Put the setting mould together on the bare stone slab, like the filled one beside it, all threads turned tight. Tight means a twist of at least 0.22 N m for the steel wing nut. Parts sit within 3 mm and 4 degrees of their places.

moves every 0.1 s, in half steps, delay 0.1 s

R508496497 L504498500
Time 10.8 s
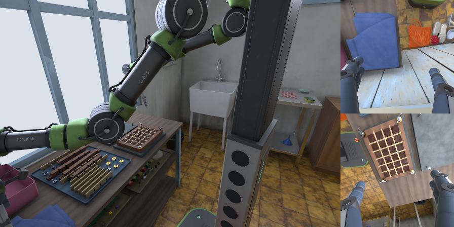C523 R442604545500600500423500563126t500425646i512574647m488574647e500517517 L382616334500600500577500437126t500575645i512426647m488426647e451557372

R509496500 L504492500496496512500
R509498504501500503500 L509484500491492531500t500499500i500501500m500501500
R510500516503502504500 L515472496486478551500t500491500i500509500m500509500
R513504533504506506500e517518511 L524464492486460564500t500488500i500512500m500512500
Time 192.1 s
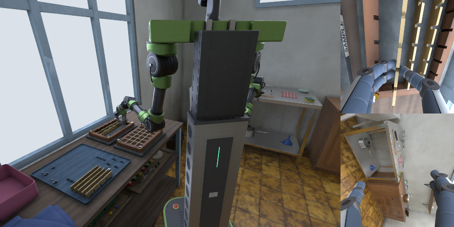C523 R681602591560528575518404522126t500425646i512574647m488574647e607621499 L396658571480598507414479546001t500509645i512491647m488491646e474619491

L496504498
L499506497498500499500
L504506497
L506506496499504502500
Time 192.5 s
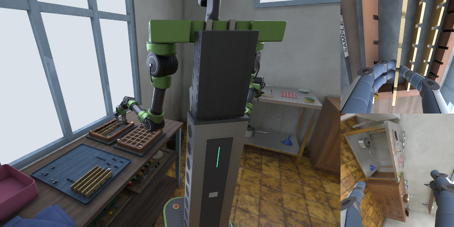C523 R681602591560528575518404522126t500425646i512574647m488574647e607621499 L395659571481598506413481545001t500509645i512491647m488491646e474618491

L507504499498502499500
L505504503497500496500
L503504504495498491500
L499504502494496486500
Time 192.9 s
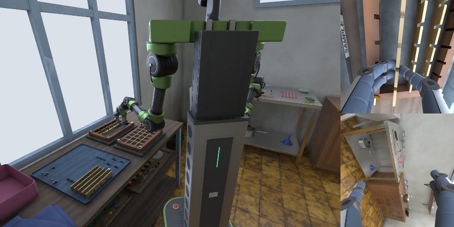C523 R681602591560528575518404522126t500425646i512574647m488574647e607621499 L396660571482598505413482546001t500509645i512491647m488491646e474618492

L495504502490496479500
L491506500488498474500
L490510502486500473500
L490510502487502476500
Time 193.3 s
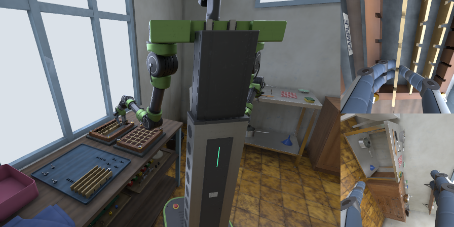C523 R681602591560528575518404522126t500425646i512574647m488574647e607621499 L396661571494600499411495545001t500509645i512491647m488491646e468616498

hold
hold
L499498497499500497500
hold
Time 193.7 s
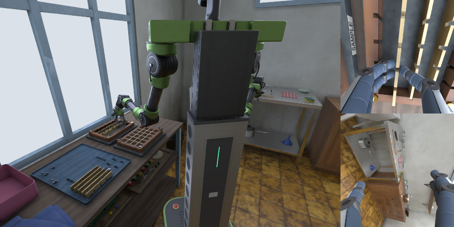C523 R681602591560528575517404522126t500425646i512574647m488574647e607621499 L395662571502600495411504546001t500509645i512491647m488491646e465614500

hold
hold
L501514498
L503528499
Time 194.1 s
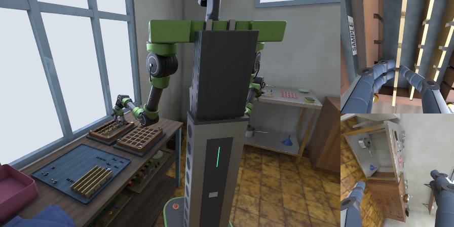C523 R681602591560528575518404522126t500425646i512574647m488574647e607621499 L395663571503600495411505546001t500509645i512491647m488491646e465614500

L503530499t500491496m500509496
L501520498t500493497i500507497m500507497
Lt500498499i500502499m500502499
L501502498t500501500i500499500m500499500
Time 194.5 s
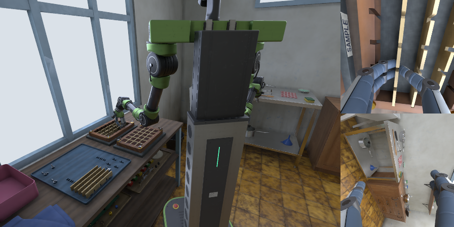C523 R681602591560528575518404522126t500425646i512574647m488574647e607621499 L395667571503600495411505546002t500510645i512491647m488491646e465614500

Lt500502500i500498500m500498500
Lt500503500i500497500m500497500
Lt500503500i500496500m500496500
Lt500503500i500497500m500498500
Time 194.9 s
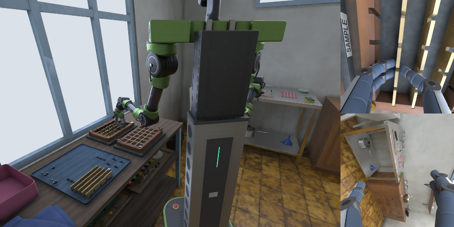C523 R681602591560528575518404522126t500425646i512574647m488574647e607621499 L395667571503600495411505546008t500513645i512488647m488488646e465614500

Li500497500m500498500
hold
Lt500501500i500499500
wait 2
L501488498
L499472497t500498500i500503499m500502500
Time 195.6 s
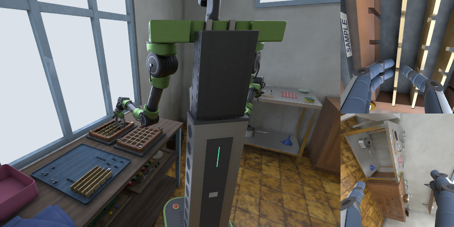C523 R681602591560528575518404522126t500425646i512574647m488574647e607621499 L395667571503600495411505546012t500515645i512485647m488486646e465614500

L501444494499494502500t500497499
L502422487501484503500t500498500i500503500
L503414475510462507500t500497499i500503499m500502499
L503422457520436514500t500500501i500501500m500501500
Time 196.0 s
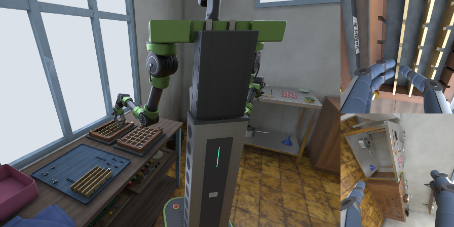C523 R681602591560528575517404522126t500425646i512574647m488574647e607621499 L395656570501600496408503539007t500513645i512488646m488488646e465614500

L505448440531408518500t500497499i500502499m500503499
L506470429539388519500t500501501i500499501m500499501
L504488433541394516500m500500501
L502496441538408510500
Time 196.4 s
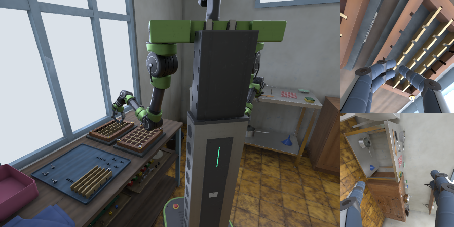C523 R681602591560528575518404522126t500425646i512574647m488574647e607621499 L396649560489598514402491483007t500512645i512488647m488489646e473618491

L502500450533422505500
L503500453532424502500
L504500442540408500500
L506500429553390497500
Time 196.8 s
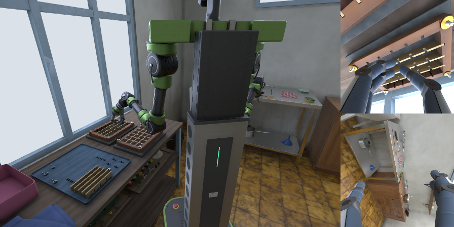C523 R681602591560528575518404522126t500425646i512574647m488574647e607621499 L396649552477594525421497439007t500513646i512488647m488489647e477620485

L505502418563378493500
L505500413570374490500
L505500413573374487500
L505500413575378483500
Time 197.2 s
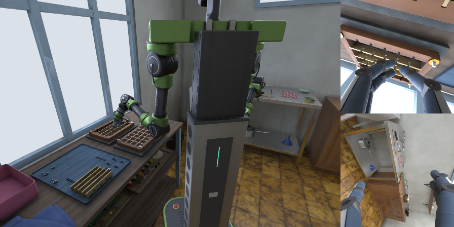C523 R681602591560528575518404522126t500425646i512574647m488574647e607621499 L397649539458583537479531407007t500513646i512488647m488489647e484622477

L507502414571380477500
L504500415570384472500
L504500415568386466500
L503500417567388464500
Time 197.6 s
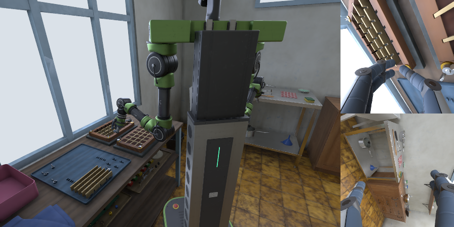C523 R681602591560528575518404522126t500425646i512574647m488574647e607621499 L397649525444574536543564436007t500513646i512488647m488489647e490622471

L503500417565390463500
L506498416563392462500
L505498418564392460500
L505498418563390458500
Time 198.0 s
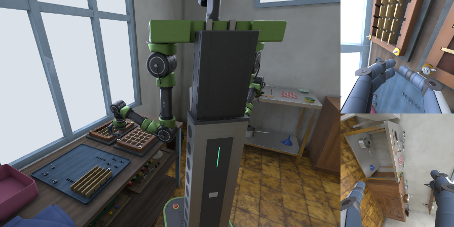C523 R681602591560528575518404522126t500425646i512574647m488574647e607621499 L398649511439575527578563501007t500513646i512488647m488489647e496622469

L503498417563388453500
L501498416562388450500
L501498416561384448500
L501498416561382448500
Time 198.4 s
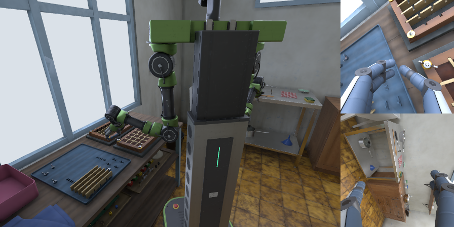C523 R681602591560528575518404522126t500425646i512574647m488574647e607621499 L399649497447583518567529568007t500513646i512488647m488489647e499621471

L503500417562378450500
L503502417562376455500
L502512419559374458500
L503522421555376460500
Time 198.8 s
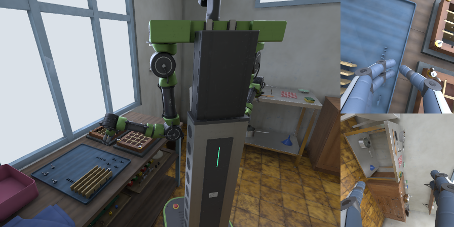C523 R681602591560528575518404522126t500425646i512574647m488574647e607621499 L399650483459590515507486599007t500513646i512488647m488489647e503621474

L502534428547386463500
L501540438538400463500
L500536455528426460500
L499528470522452460500
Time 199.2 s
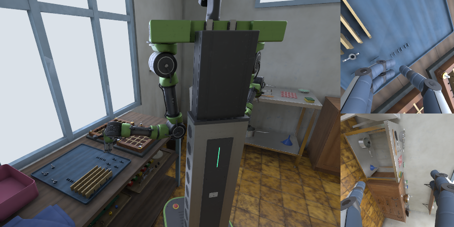C523 R681602591560528575518404522126t500425646i512574647m488574647e607621499 L400656473471594517447469579007t500513646i512488647m488489647e506620477

L497514483512476470500
hold
hold
hold
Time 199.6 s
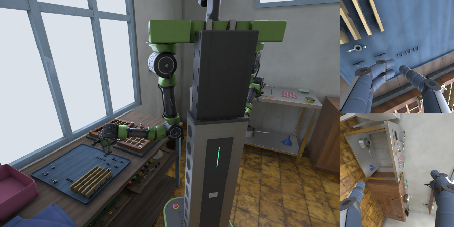C523 R681602591560528575517404522126t500425646i512574647m488574647e607621499 L400658471481596520435473571007t500513646i512488647m488489647e502621476

L500500500500500500500
L500500500
B501499504
B503498516
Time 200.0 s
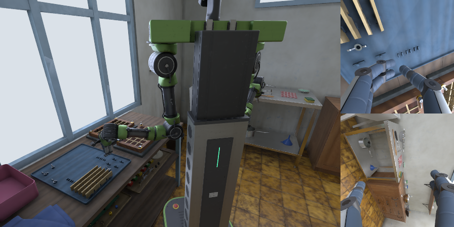C523 R680602591560528575517404522126t500425646i512574647m488574647e607621499 L400658471481596520435473571007t500513646i512488647m488489647e502621476

B506496533
B509494548
B512493559
B513492566
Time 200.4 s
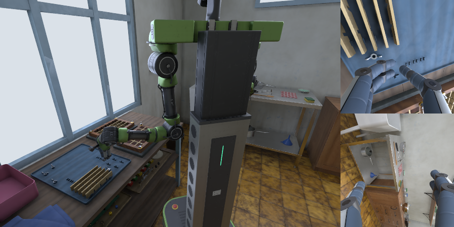C523 R664602611549528582515404524126t500425646i512574647m488574647e603621511 L401658455479596517426473561007t500513646i512488647m488489647e502621474

B513492568
B512493564
B511494556
B508495543
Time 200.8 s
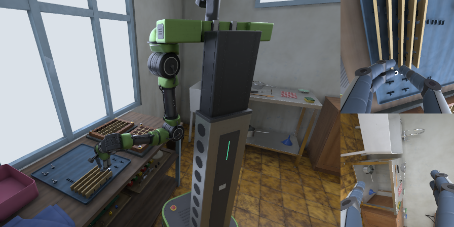C523 R635602637533528590510404526126t500425646i512574647m488574647e594621526 L407658434476596513416473546007t500513646i512488647m488489647e502621471

B505497527
B502499511
hold
hold
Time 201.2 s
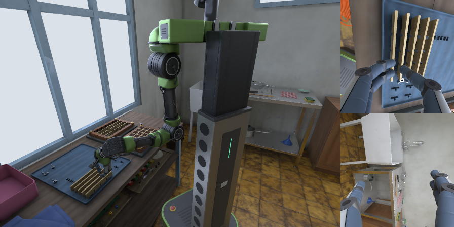C523 R626602642529528592508404527126t500425646i512574647m488574647e592621530 L409658428475596512413473542007t500513646i512488647m488489647e502621470

hold
hold
L500502500
L501512498
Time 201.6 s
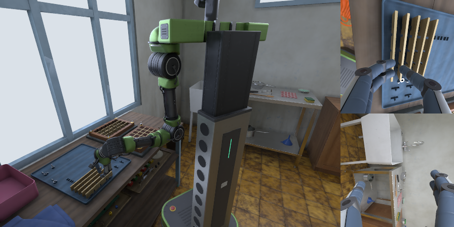C523 R627602642529528592508404527126t500425646i512574647m488574647e592621530 L409658428475596512413473542007t500513646i512488647m488489647e503621470

L501524498
L501532498
L499536497500498500500
L501538498
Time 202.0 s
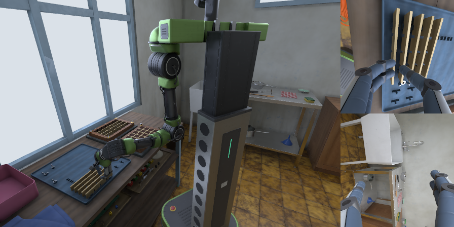C523 R627602642529528592508404526126t500425646i512574647m488574647e592621530 L409662428475596512413473542007t500513646i512488647m488489647e503621470

L501536498
L501524498
L501512498
L504504495
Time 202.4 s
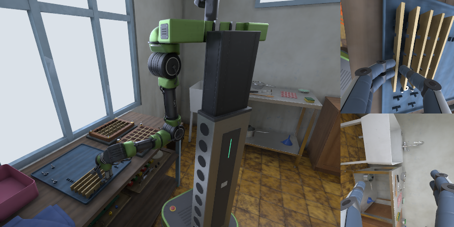C523 R627602642529528592508404527126t500425646i512574647m488574647e592621530 L409667428475596512413473541007t500513646i512488647m488489647e503621470

L507502495
L510500494
L510500494
hold
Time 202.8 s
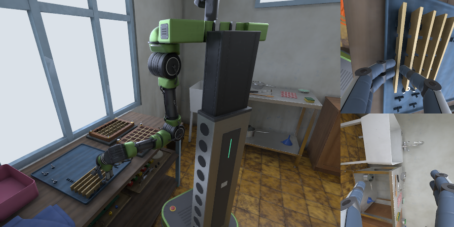C523 R627602642529528592508404527126t500425646i512574647m488574647e592621530 L410667427475596511413473541007t500513646i512488647m488489647e503621471

hold
L501504498
L498508499
L497510501
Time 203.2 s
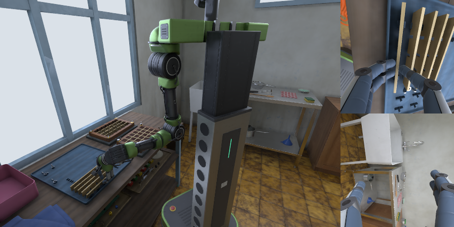C523 R627602642529528592508404527126t500425646i512574647m488574647e592621530 L411668427475596511413473541007t500513646i512488647m488489647e503621471

L496512500
L496512500
L496512500
hold
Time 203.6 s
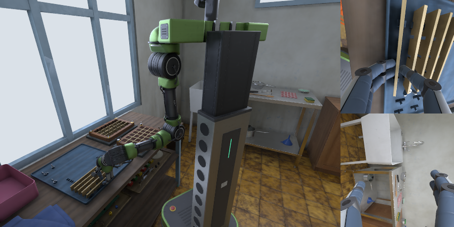C523 R627602642529528592508404527126t500425646i512574647m488574647e592621530 L410670427475596511413473541007t500513646i512488647m488489647e503621471

hold
hold
Lt500495500i500505500m500505500
Li500506500m500506500
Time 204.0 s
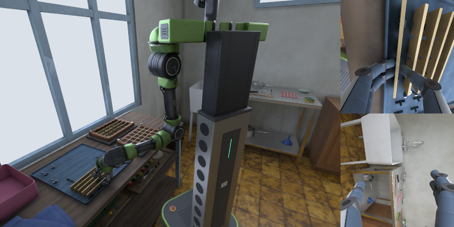C523 R627602642529528592508404527126t500425646i512574647m488574647e592621530 L410670427475596511413473541006t500512646i512488647m488489647e503621471

Lt500494500
Lt500497499i500502499m500503499
Lt500493496i500505497m500505497
Lt500490495i500508496m500509496
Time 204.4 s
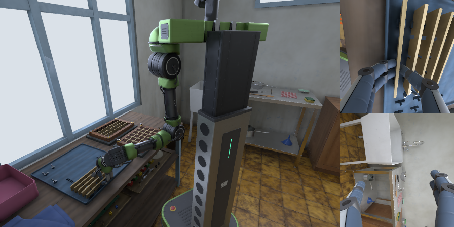C523 R627602642529528592508404527126t500425646i512574647m488574647e592621530 L410670427475596511413473541002t500510646i512491647m488491648e503621471

Lt500489494i500509496m500510495
L501494498
L501490498
L501486498
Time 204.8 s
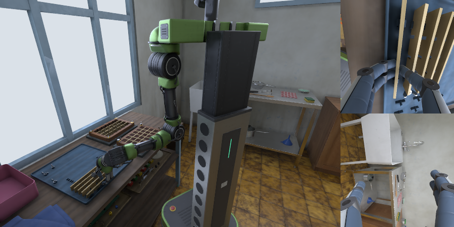C523 R627602642529528592508404527126t500425646i512574647m488574647e592621530 L410670427475596511413473541001t500509645i512491647m488491647e503621471

L500486500
hold
hold
L501498498
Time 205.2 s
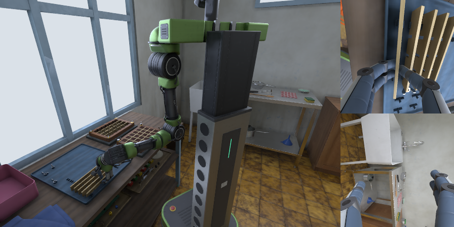C523 R627602642529528592508404527126t500425646i512574647m488574647e592621530 L410668428475596511413473541001t500509645i512491647m488491647e503621471

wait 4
L499500497
hold
hold
hold
L500488500
L499474506502502501500
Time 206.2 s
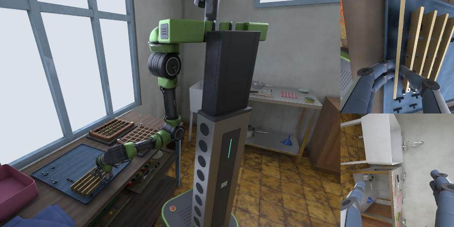C523 R627602642529528592508404527126t500425646i512574647m488574647e592621530 L410668427475596511413473541001t500509645i512491647m488491647e503621471

L493444523500510500500
L486422547500520500500
L475408582499534497500
L466414615499546497500
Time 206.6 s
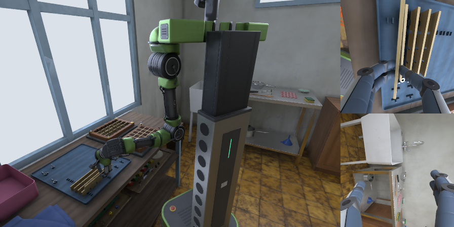C523 R627602642529528592508404526126t500425646i512574647m488574647e592621530 L408657434477596513417473549001t500509645i512491647m488491647e503621469

L456436643497558496500
L452462661497566496500
L449484671497570496500
L447494675497572496500
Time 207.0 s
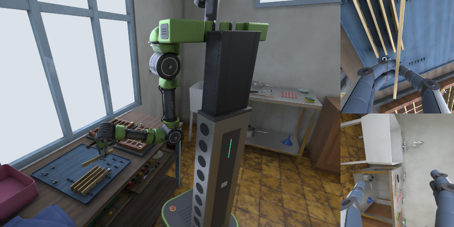C523 R627602642529528592508404527126t500425646i512574647m488574647e592621530 L400648459485597518439477575001t500509645i512491647m488491647e498622463

L447498677496572498500
L448498677496572498500
L448500677496570498500t500491497i500510496
L448500679496572498500
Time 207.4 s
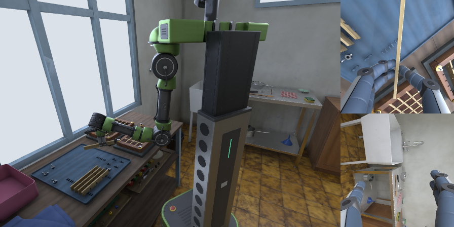C523 R626602642529528592508404527126t500425646i512574647m488574647e592621530 L391648488494598519473480594001t500509645i512491647m488491647e482621461

L448500679497572501500
L448502679497572501500
L451512677497570501500
L451524672497568501500
